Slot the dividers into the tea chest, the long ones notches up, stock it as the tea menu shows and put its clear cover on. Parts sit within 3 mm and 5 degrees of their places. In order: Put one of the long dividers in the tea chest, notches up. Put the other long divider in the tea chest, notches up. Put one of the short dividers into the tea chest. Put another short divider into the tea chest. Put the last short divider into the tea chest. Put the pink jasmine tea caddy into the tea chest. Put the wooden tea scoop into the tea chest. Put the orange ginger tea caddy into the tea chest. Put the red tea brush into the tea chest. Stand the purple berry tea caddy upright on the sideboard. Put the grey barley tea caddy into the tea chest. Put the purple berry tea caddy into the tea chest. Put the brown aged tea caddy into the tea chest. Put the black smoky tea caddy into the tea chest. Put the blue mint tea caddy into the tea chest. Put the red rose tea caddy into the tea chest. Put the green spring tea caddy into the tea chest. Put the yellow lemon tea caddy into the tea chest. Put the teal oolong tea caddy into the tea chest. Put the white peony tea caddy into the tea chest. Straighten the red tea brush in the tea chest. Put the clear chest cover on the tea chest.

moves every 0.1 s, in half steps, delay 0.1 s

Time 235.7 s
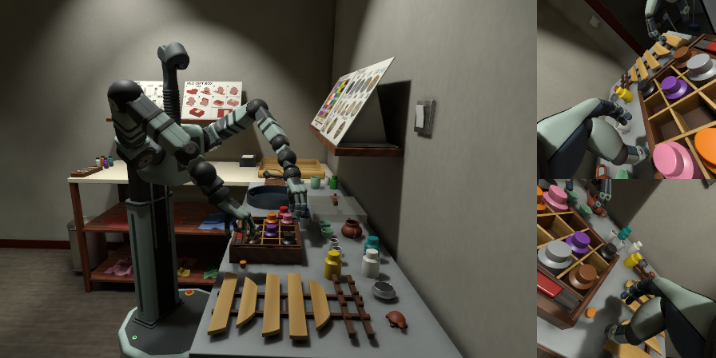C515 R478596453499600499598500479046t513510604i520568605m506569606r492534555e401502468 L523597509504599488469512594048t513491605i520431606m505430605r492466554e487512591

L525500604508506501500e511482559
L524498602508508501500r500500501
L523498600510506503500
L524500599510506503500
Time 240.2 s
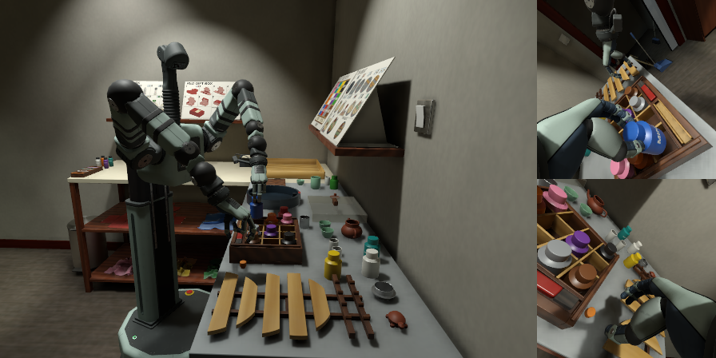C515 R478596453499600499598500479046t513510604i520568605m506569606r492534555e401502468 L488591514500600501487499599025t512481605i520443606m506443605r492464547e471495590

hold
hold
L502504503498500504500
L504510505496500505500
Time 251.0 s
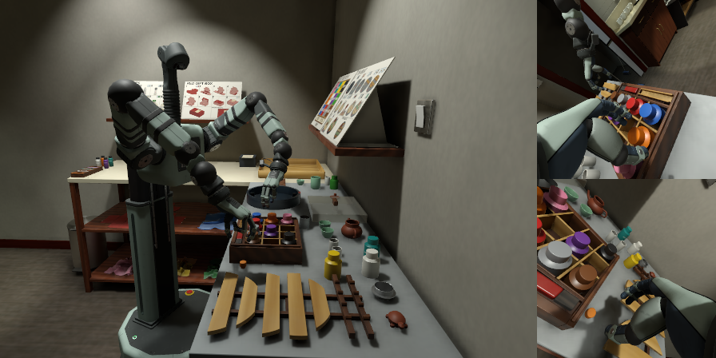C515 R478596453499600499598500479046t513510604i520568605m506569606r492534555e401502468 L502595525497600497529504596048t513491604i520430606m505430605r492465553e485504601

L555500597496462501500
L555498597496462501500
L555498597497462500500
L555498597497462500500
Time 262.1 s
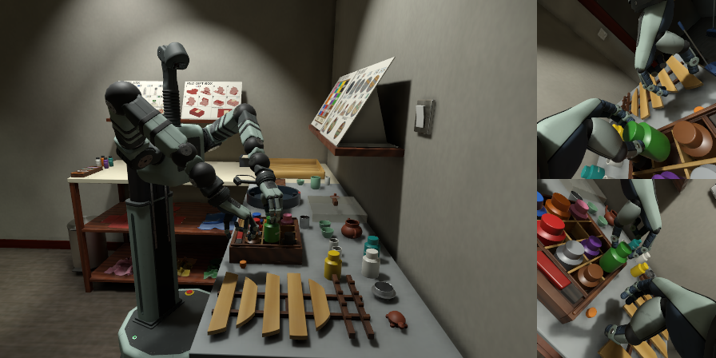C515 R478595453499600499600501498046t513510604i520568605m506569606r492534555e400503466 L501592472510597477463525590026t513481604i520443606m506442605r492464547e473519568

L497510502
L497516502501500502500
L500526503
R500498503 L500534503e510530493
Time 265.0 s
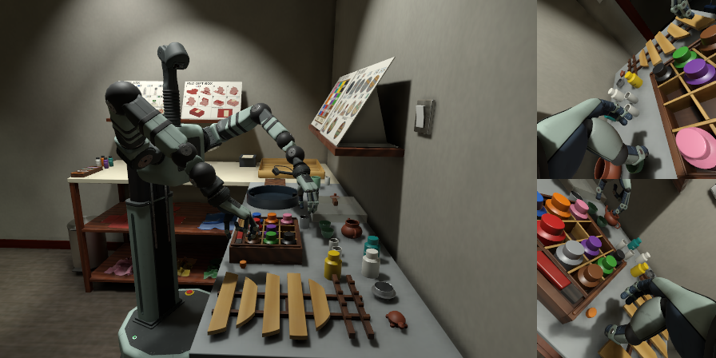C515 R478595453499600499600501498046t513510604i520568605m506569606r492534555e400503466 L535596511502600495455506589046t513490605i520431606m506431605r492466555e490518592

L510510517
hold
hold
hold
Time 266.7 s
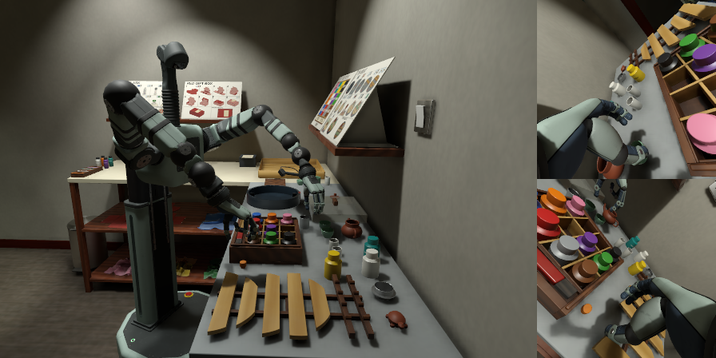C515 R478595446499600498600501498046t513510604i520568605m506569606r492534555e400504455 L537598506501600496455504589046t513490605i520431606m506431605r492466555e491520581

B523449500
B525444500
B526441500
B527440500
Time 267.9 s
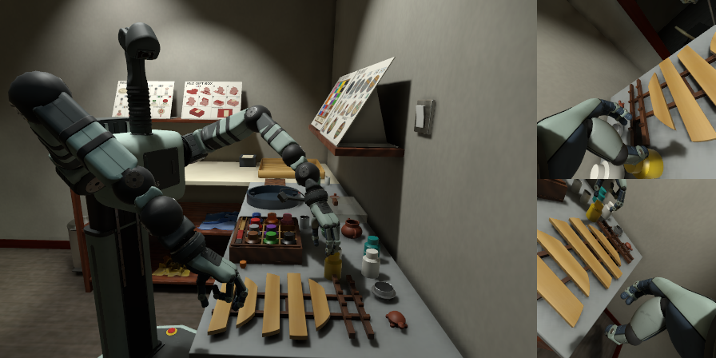C515 R476596376499600499600501498046t513510604i520568605m506569606r492534555e398503389 L535598436502600497455504589046t513490605i520431606m506431605r492466555e489519515

hold
hold
hold
hold
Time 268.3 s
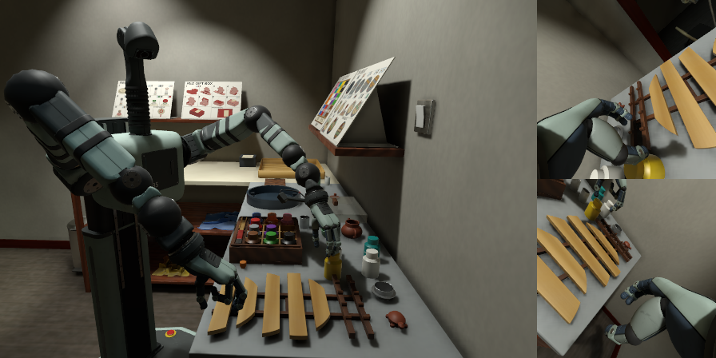C515 R476595377499600498600501498046t513510604i520568605m506569606r492534555e398503389 L535598437502600496455504589046t513490605i520431606m506431605r492466555e488519515

hold
hold
hold
hold
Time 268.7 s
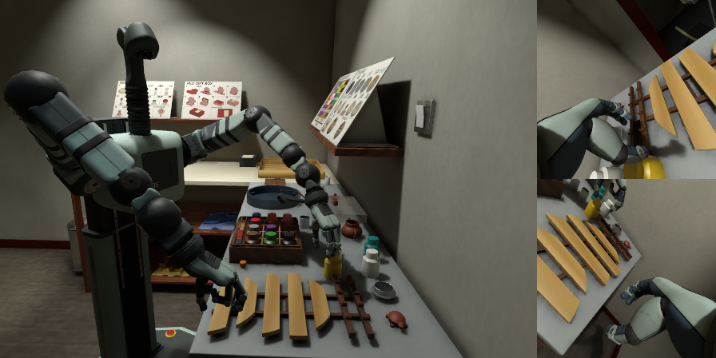C515 R476596376499600499600501498046t513510604i520568605m506569606r492534555e398503389 L534598436502600497455504589046t513490605i520431606m506431605r492466555e488519515

hold
L506496511t500501500i500499500
L514494522501500502500
L530494540504498502500
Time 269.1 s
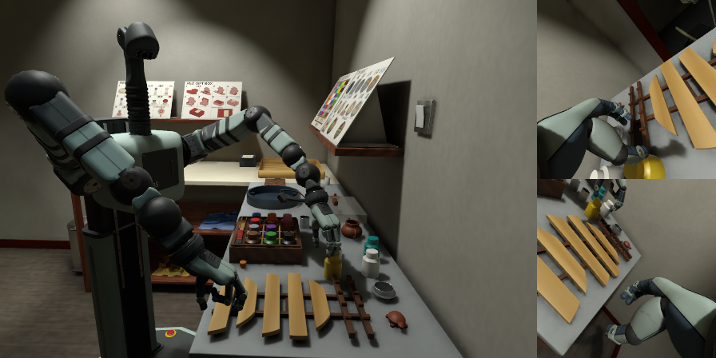C515 R476595376499600499600501498046t513510604i520568605m506569606r492534555e398503389 L535598437502600497455504589047t513490605i520431606m506431605r492466555e489519516

L541500552504498502500
L533508545504498502500
L519514528
L507510512
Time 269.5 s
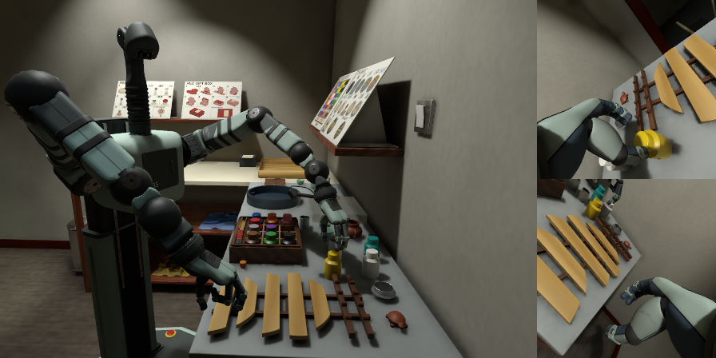C515 R476595376499600499600501498046t513510604i520568605m506569606r492534555e398503389 L542599446500600500453500589047t513491605i520431606m506431605r492466555e491520519

L501504504
hold
hold
L500512503t500498500i500501500m499502500
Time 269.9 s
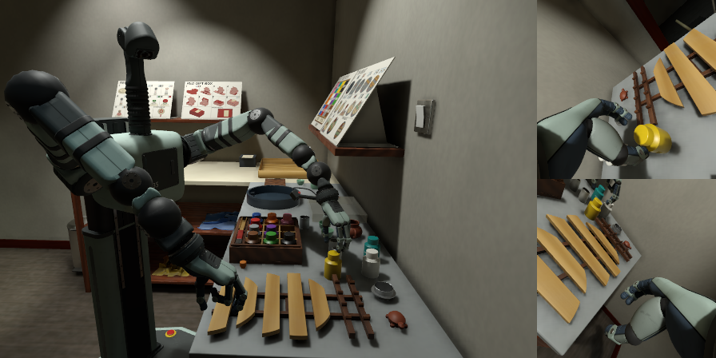C515 R476595376499600499600501498046t513510604i520568605m506569606r492534555e398503389 L543600446500600500453500588047t513491605i520431606m506431605r492466555e491521519

L500528500t500495500i500504500m499505500
L500534500500498500500t500495500m500505500
L500532500t500495500i500505500m500505500
L498518501500500500500t500496500i500506500m500505500
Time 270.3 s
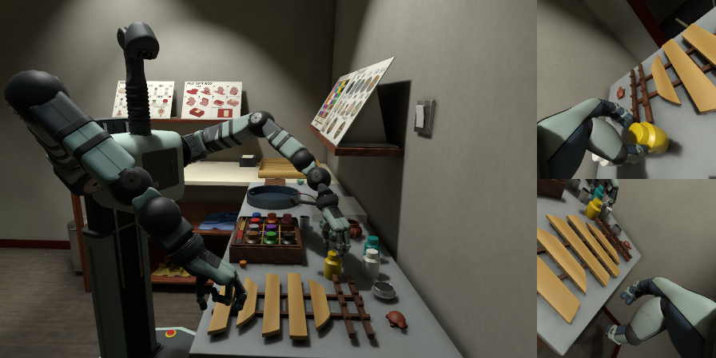C515 R476595376499600499600501498046t513510604i520568605m506569606r492534555e398503389 L543606446500600500453500588039t513487605i520434606m505436605r492466555e492525518

Lt500496500i500506500m500505500
Lt500496500i500507500m500505500
Lt500496500i500507500m500505500
Lt500496500i500507500m500506500
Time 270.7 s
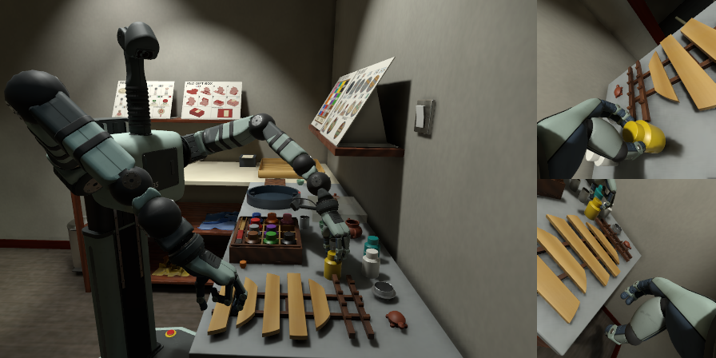C515 R476595376499600499600501498046t513510604i520568605m506569606r492534555e398503389 L543607446500600500453500588028t513482605i520442606m505441606r492466555e492526518

Lt500497499i499503499m500501499
Lt501491498i499505498m500503498r500500499
L500496503t501485497i499506498m500505498r500500497
L500478503t501484496i499508498m500506498
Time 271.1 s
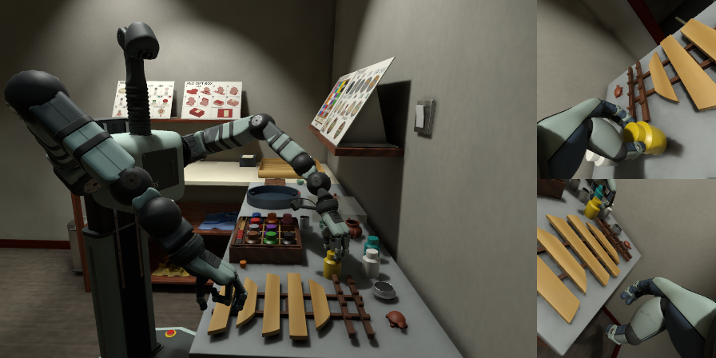C515 R476595376499600499600501498046t513510604i520568605m506569606r492534555e398503389 L543607446500600500453500588026t513482604i520444606m505443605r492466555e492525518

L497454502t501484496i499509498m500507498
L497430502r500500498
L495414506r500500498
L484414522500498500500
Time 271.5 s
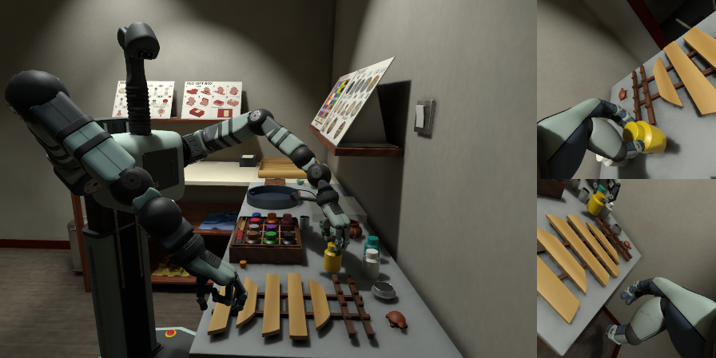C515 R476595376499600499600501498046t513510604i520568605m506569606r492534555e398503389 L543596446500600500453500588025t512481604i521444606m505443605r492466551e489518520

L470424540500496500500r500500498
L455446563501492502500
L444468579501490502500e480450580
L436486588501490502500r500499498e479460586
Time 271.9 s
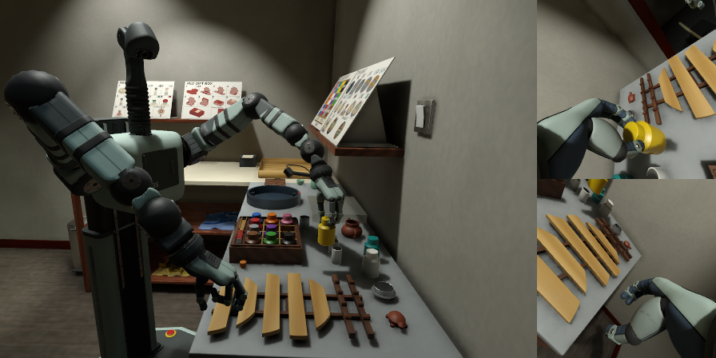C515 R476595376499600499600501498046t513510604i520568605m506569606r492534555e398503389 L536583456500600501449499586025t512481604i521444606m506443605r492466549e484504533

L434496589501490502500
L436502588501490502500
L437506582500492500500
L443520575501492502500t502485496r500499499
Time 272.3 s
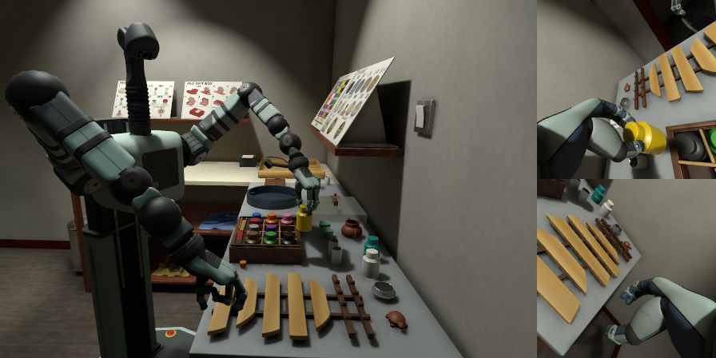C515 R476595376499600499600501498046t513510604i520568605m506569606r492534555e398504389 L523582475500600501443499582025t512481604i521444606m506443605r492465548e478498551

L452534563501492502500
L470542540
L486540518
L496526505
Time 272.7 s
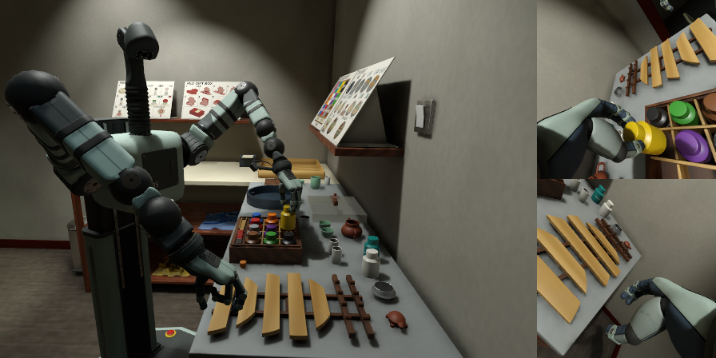C515 R476595376499600499600501498046t513510604i520568605m506569606r492534555e398504389 L514589486499600501439499579025t513481604i521444606m506443605r492464547e477499558

hold
hold
hold
hold
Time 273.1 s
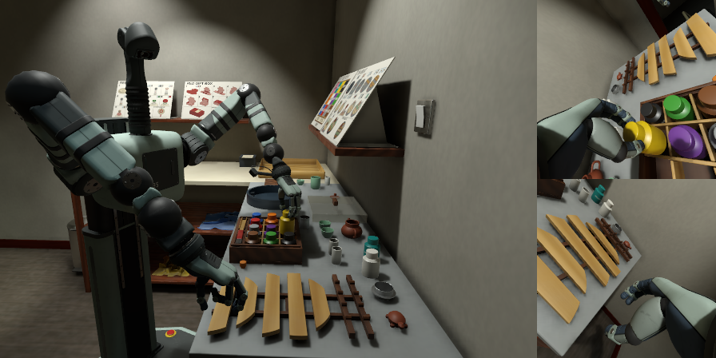C515 R476595376499600499600501498046t513510604i520568605m506569606r492534555e398504389 L514592486499600501439498579025t513481604i521444606m506443605r492464547e478500558

L503502500499500498500t503485497
L504506499496500498500
L503512500496498498500
L500516503
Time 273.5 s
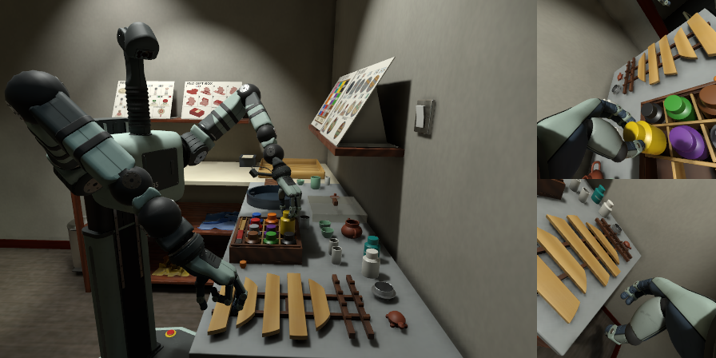C515 R476595376499600499600501498046t513510604i520568605m506569606r492534555e398504389 L515593485500600500439500579025t514481605i521444606m506444605r492464547e479501558

L498526501
L498534501
L498538501
L498536501
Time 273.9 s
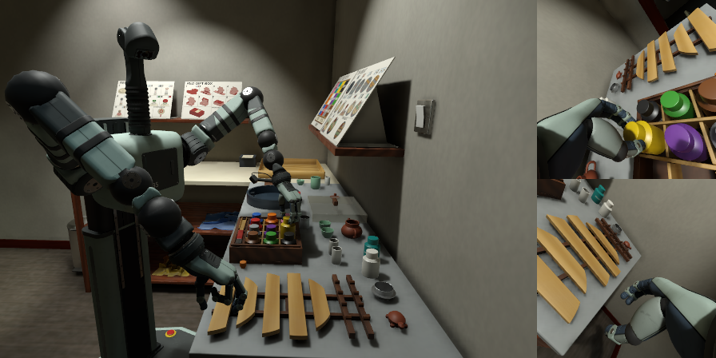C515 R476595376499600499600501498046t513510604i520568605m506569606r492534555e398504389 L515599486500600499439501579025t514481605i521444606m505444605r492464547e483504556

L498526501
L500516503
hold
L498500501
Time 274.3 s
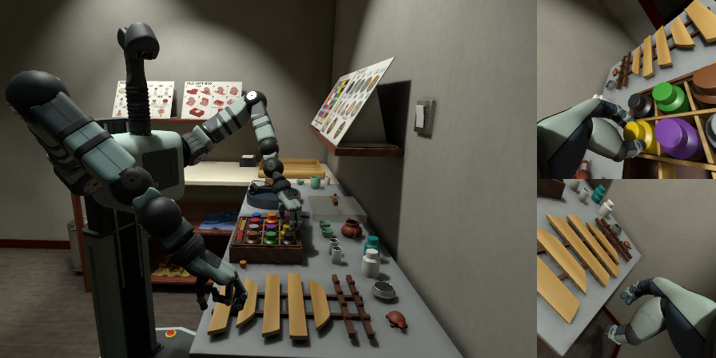C515 R476595376499600499600501498046t513510604i520568605m506569606r492534555e398504389 L515604486500600499439501579025t514481605i521444606m505444605r492464547e485507555

hold
hold
Lt500485496
Lt500488497i499507498m500505498
L498500501t500496499i499502499m500502499
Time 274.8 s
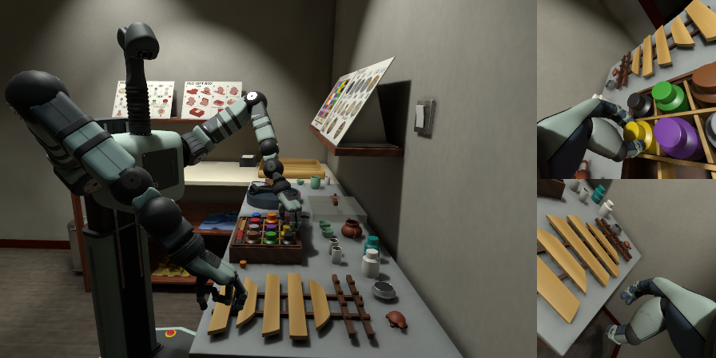C515 R476595376499600499600501498046t513510604i520568605m506569606r492534555e398504389 L515604486500600499439501579025t513481604i521444606m506444605r492464547e485507555

Lt501500500i500499500m500499500
Lt501500500
L498494501t501501500i500499500m500499500
L503476500t500501500i500499500m500499500
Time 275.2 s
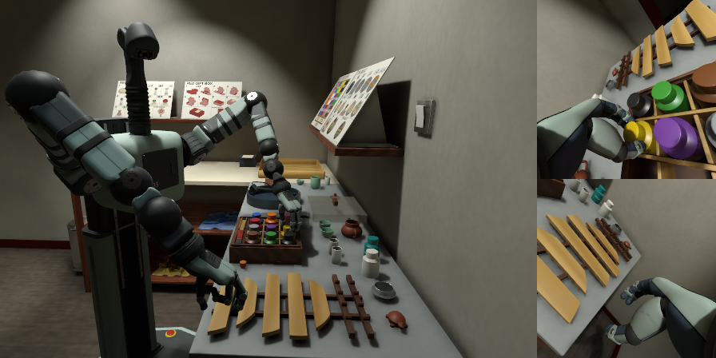C515 R476595376499600499600501498046t513510604i520568605m506569606r492534555e398504389 L515604486500600499439501579029t514483605i521442606m506442605r492464547e485507555

L512460499499496498500t500503500i500497500m500497500
L537460492495484496500t500506500i500493500m500493500r500501502
L565472487494472495500t499508500i499490500m500491500r500502505e507502480
L585486484492466493500i499491500m500492500r500502506
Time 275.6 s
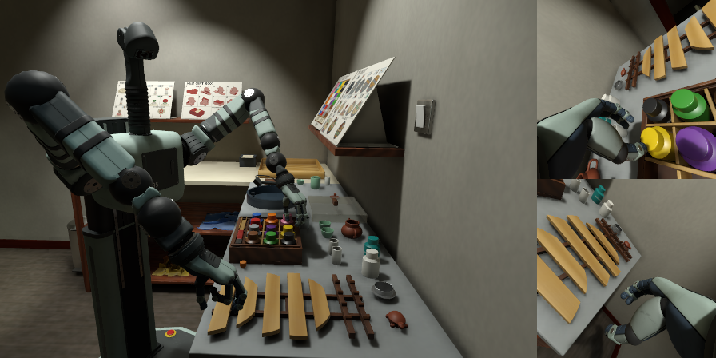C515 R476595376499600499600501498046t513510604i520568605m506569606r492534555e398503389 L523597484503600497430504572041t514489605i521435606m506435605r492465549e483504554

L593494481494464492500t499503500i499495499r500501505
L593498481494462492500t499500500r500500504
L592498479493462490500
L593498481494462489500
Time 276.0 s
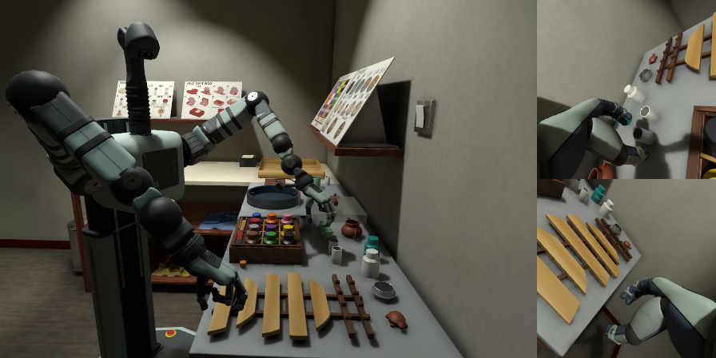C515 R476595376499600499600501498046t513510604i520568605m506569606r492534555e398503389 L544597479510599494414512550048t513491605i520430605m506431605r492466555e487508543

L593498481496462488500
L592498479496462488500
L593500481496462488500
L591500482499464488500
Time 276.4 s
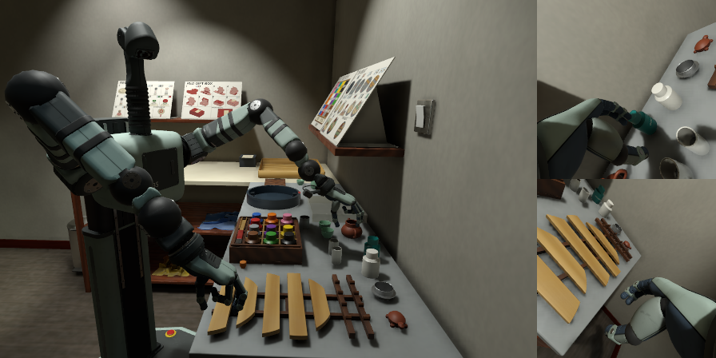C515 R476595376499600499600501498046t513510604i520568605m506569606r492534555e398503389 L565596474519598495405520523048t512491605i520430605m506431605r492466555e491516527

L584504482499466488500
L559512486498474491500
L534518495499484496500
L514512502500494497500
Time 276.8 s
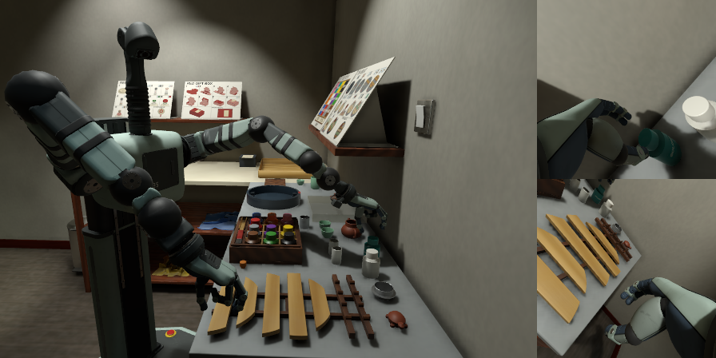C515 R476596376499600499600501498046t513510604i520568605m506569606r492534555e398503389 L579599471525597499403525505048t512491605i520430605m506431605r492466555e492530513

hold
hold
L497498502
L498500501t500498500i500502500m500502500
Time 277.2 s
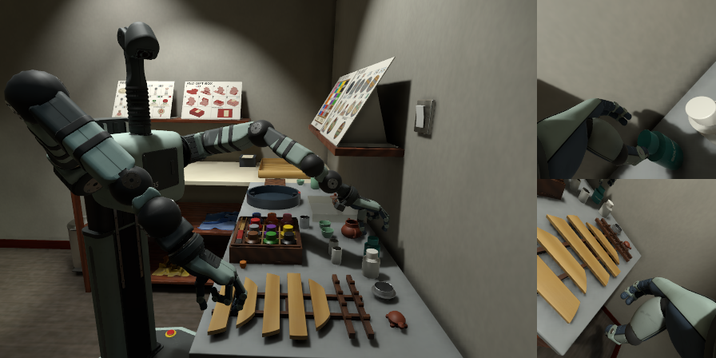C515 R476595376499600499600501498046t513510604i520568605m506569606r492534555e398503389 L579600471526597499404526504048t512491605i520430605m506431605r492466555e492531513

L497514502t500495500i500505500m500505500
L495528504500498500500t500495500m500505500
L495536504t500495500i500505500m500505500
L497532502t500496500i500505500m500505500
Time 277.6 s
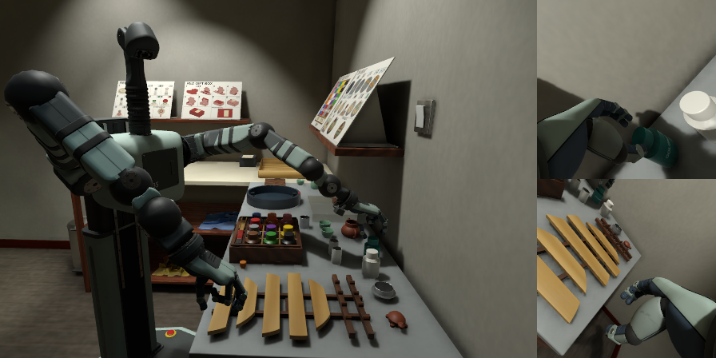C515 R476595376499600499600501498046t513510604i520568605m506569606r492534555e398503389 L579605471526597499403526503038t513486605i520435605m506436605r492466555e492534512

L497520502t500496500m500505500
Lt500496500i500504500m500505500
Lt500495500i500504500m500505500
Lt500500499i500504501m500501500
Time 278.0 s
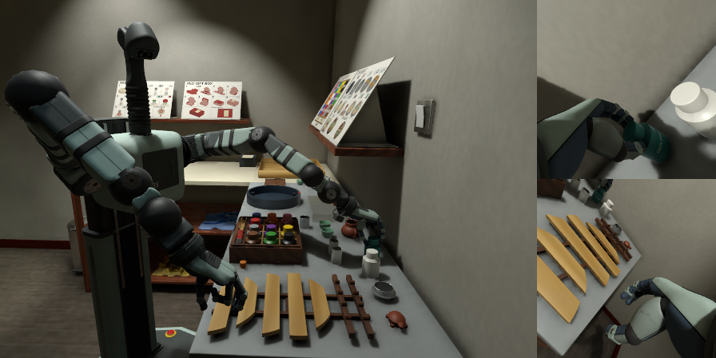C515 R476595376499600499600501498046t513510604i520568605m506569606r492534555e398503389 L579607471526597499404526503029t513483605i520440605m506441606r492466555e492536511

Lt500498499i500499500m500502499
Lt500493498i500501499m500504498
Lt501486498i500504499m499506498r500500498
L497494502t501484497i499506499m499507498
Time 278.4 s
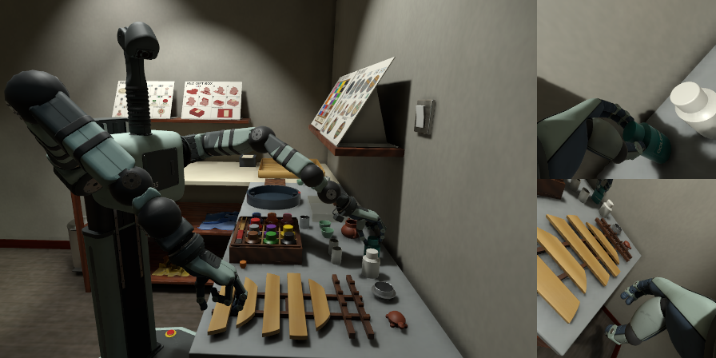C515 R476595376499600499600501498046t513510604i520568605m506569606r492534555e398503389 L579608471526597499403526503028t513481604i520441605m505442605r492466555e492536511

L497478502i499506499r500500498
L498458504i499507499m500509498r500500498
L489436508500498500500i499507498m500509497r500500498
L474426512500496500500r500500498
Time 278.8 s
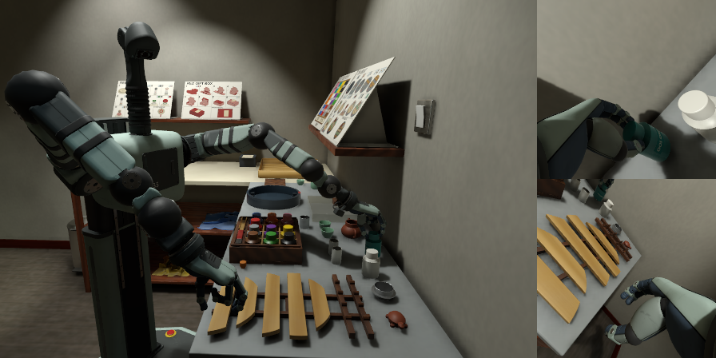C515 R476595376499600499600501498046t513510604i520568605m506569606r492534555e398503389 L578600471526597499403526503026t513481604i520441605m505442606r492466552e491529513

L451434521500492500500e489436528
L430454533500486500500m500507498r500500498
L414474539500482500500
L407490542500482500500
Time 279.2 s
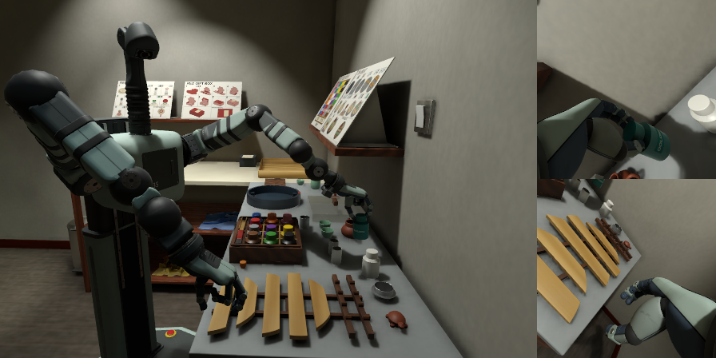C515 R476595376499600499600501498046t513510604i520568605m506569606r492534555e398503389 L564589477527596502404527494026t513481604i519442605m505442605r492466550e488515520

L403498545501482502500r500499498
L403500545501480502500
L403500545501480502500
L402502543501482502500e475470494
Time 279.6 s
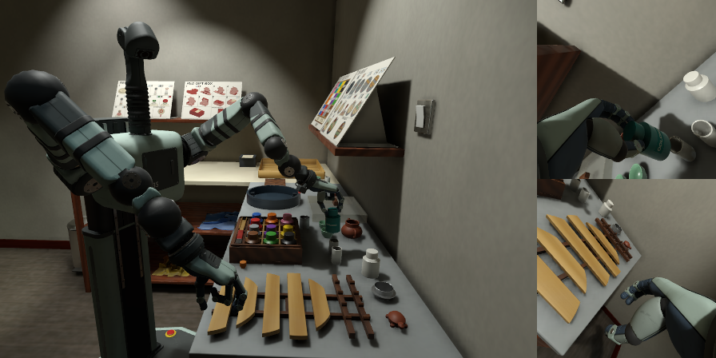C515 R476595376499600499600501498046t513510604i520568605m506569606r492534555e398503389 L544589486526596506405527481026t513481604i519442605m505442605r492465548e484507523

L402502543501482502500t500486496r500499499e459460476
L404502542501480502500e443454457
L408502541501480502500e441460454
L417506539501482502500e445468456
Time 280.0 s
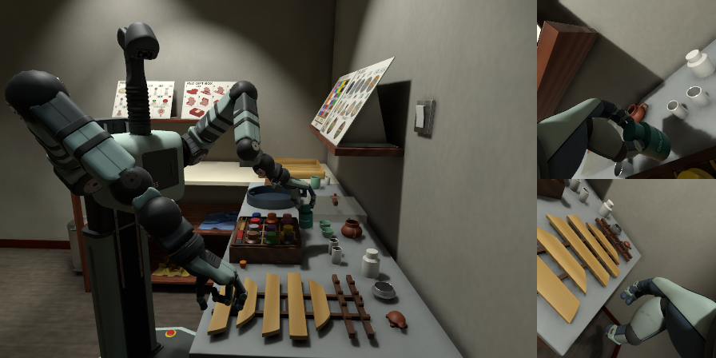C515 R476595376499600499600501498046t513510604i520568605m506569606r492534555e398503389 L524589495525596509409527469026t513481604i519442605m505442605r492464547e473497517

L438512531501486502500e464484465
L463516520e485500476
L483512510500496500500
hold
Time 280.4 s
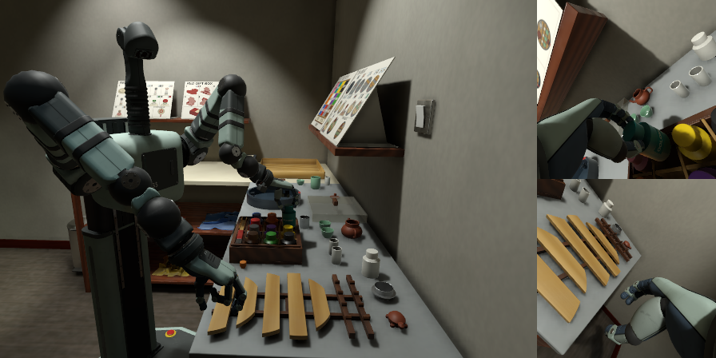C515 R476596376499600499600501498046t513510604i520568605m506569606r492534555e398504389 L515591499524596511411527463026t512481604i519442605m505442605r492464547e468495511

hold
hold
L500502503500500507500
L501506502500500513500
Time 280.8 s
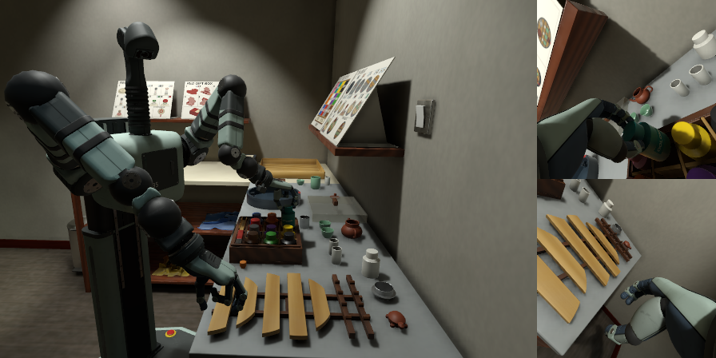C515 R476595376499600499600501498046t513510604i520568605m506569606r492534555e398503389 L515592499522597511410525463026t512481604i519442605m505442605r492464547e468495512

L502512503
L501518504
L498526501
L498534501500500500500
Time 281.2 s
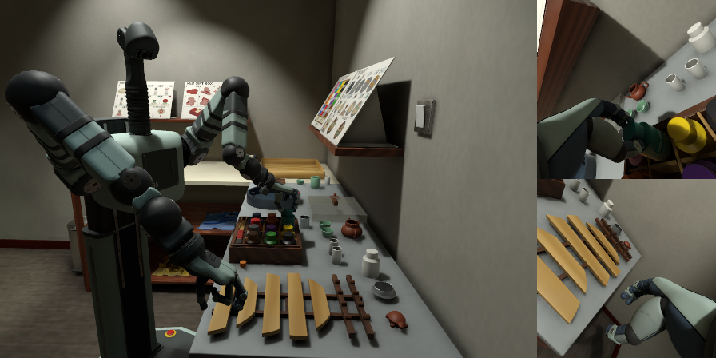C515 R476595376499600499600501498046t513510604i520568605m506569606r492534555e398503389 L515596499519598511410521463026t512481604i519442605m505442605r492464547e471498512

L498538501
L498536504
L498526504
L500516503
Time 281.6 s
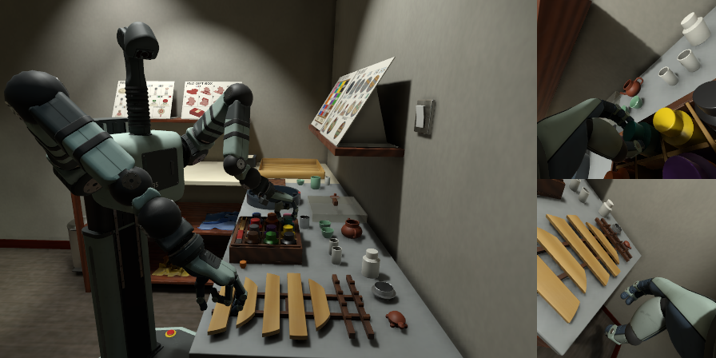C515 R476595376499600499600501498046t513510604i520568605m506569606r492534555e398503389 L515603499518598511410521463026t512481604i519442605m505442605r492464547e474503508

L498508501
hold
hold
Lt499486497
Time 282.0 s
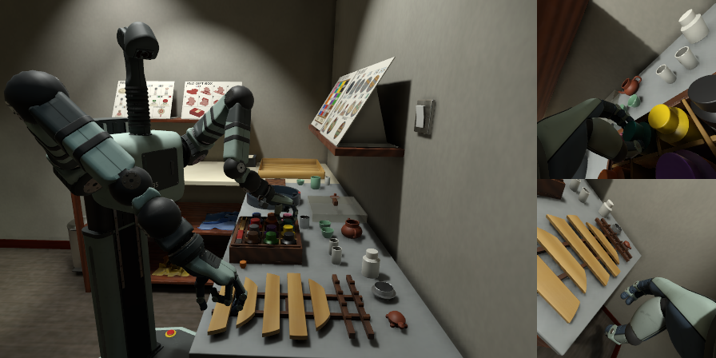C515 R476595376499600499600501498046t513510604i520568605m506569606r492534555e398503389 L515604499519598511410521463026t512481604i519442605m505442605r492464547e474504507

Lt499489498i500504499m500506498
L500500503t500496500i500501500m500502500
Lt501500500i500499500m500499500
Lt501500500
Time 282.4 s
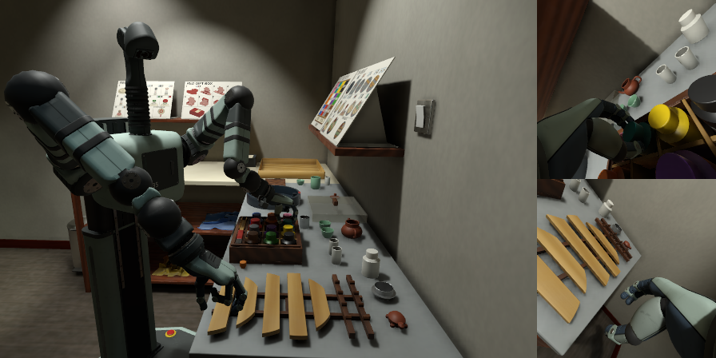C515 R476595376499600499600501498046t513510604i520568605m506569606r492534555e398503389 L515604499519598511410521463028t512482605i520441605m505442606r492464547e474504507

L500496503t501500500i500499500m500499500
L501480502t501501500i500499500m500499500
L506460495500504500500t500503500i500497500m500497500
L524452479500514500500t500507499i500493500m500492499r500501502
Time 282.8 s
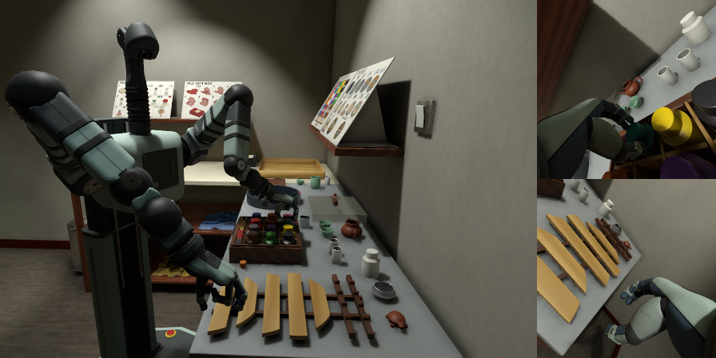C515 R476596376499600499600501498046t513510604i520568605m506569606r492534555e398503389 L516600499519598511409521464032t512484605i520439605m505440606r492464547e473501509

L546456461499524498500t500508500i500491501m500490500r500502505
L564470445499532498500t500505500i500494500m500493500r500502506
L572488439499536498500i500497500r500501505
L575496437499536496500r500500504
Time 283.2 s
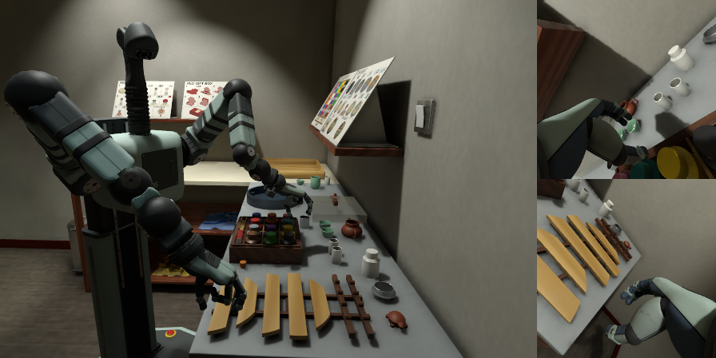C515 R476595376499600499600501498046t513510604i520568605m506569606r492534555e398504389 L528594487521598507404522485047t512491604i520431605m505431606r492466553e474499514

L573498438498536497500
L573498438498538497500
L573498438498538497500
L573500438498536497500
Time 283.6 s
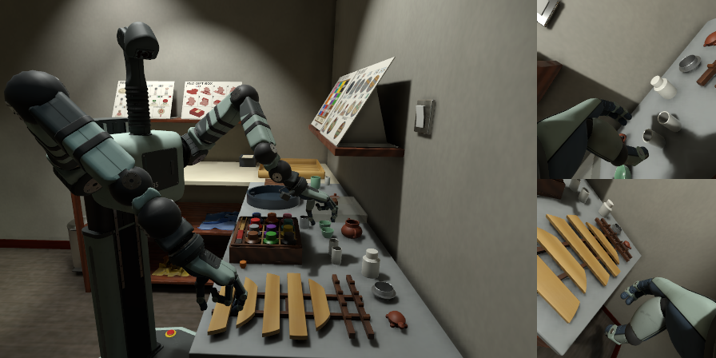C515 R476595376499600499600501498046t513510604i520568605m506569606r492534555e398503389 L545594473524597500403523511047t512491604i520431605m505430605r492466555e479504515

L573500438496538498500
L575500437496538498500
L573500438496538498500
L567506440497536500500
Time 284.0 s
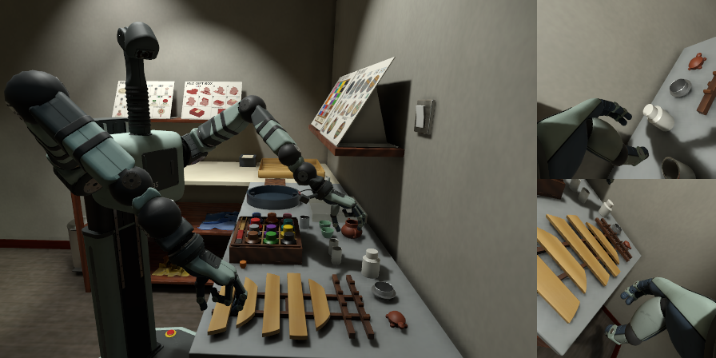C515 R476595376499600499600501498046t513510604i520568605m506569606r492534555e398503389 L561594458523597491410525536048t512491604i520431605m505430605r492466555e486514514

L562512446499532498500
L542522463499522498500
L521528482497512500500
L505518494
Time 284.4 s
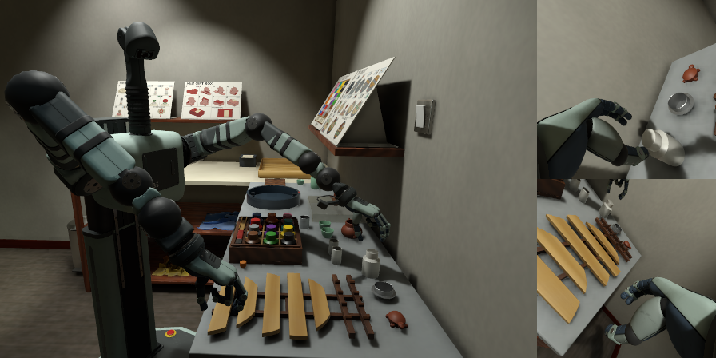C515 R476596376499600499600501498046t513510604i520568605m506569606r492534555e398503389 L571597450522597488417525550048t512491604i520431605m505430605r492466555e489525511

hold
hold
hold
R498480501 L498516501t500498500i500502500m500502500
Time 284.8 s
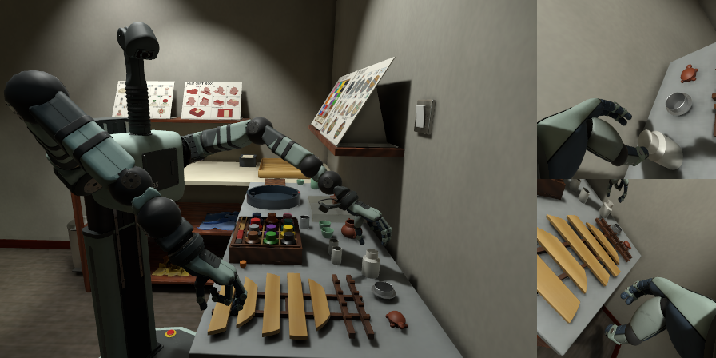C515 R476595376499600499600501498046t513510604i520568605m506569606r492534555e398503389 L571599449522597486418526551048t512491604i520431605m505430605r492466555e490528511

R490460500500502500500 L498532504t500495500i500505500m500505500
R463448490500506500500 L496540505499502498500m500505500
R434448482500512500500 L496536505t500495500i500505500m500505500
R414464475500516500500 L495520504t500496500i500505500m500505500
